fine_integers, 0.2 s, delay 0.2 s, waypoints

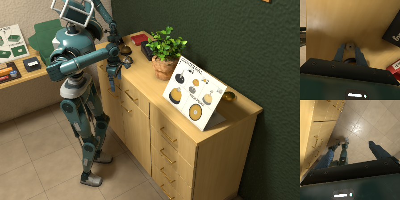R 399 -318 281, 0 0 -100, 0 -100 0, 110. L 103 542 27, 1 -1 -100, 54 84 0, 33. Base. Camera 891 -1623 1223, -18 77 -61, 98 21 -3
39929,-31801,28090,31412,-7,-1,11000,10308,54200,2729,8888,30006,-36,3291,0,0,0

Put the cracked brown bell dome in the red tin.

39927,-31815,28081,31410,-14,-3,11000,14632,53275,10126,8915,29969,-68,3201,-21,-29,2
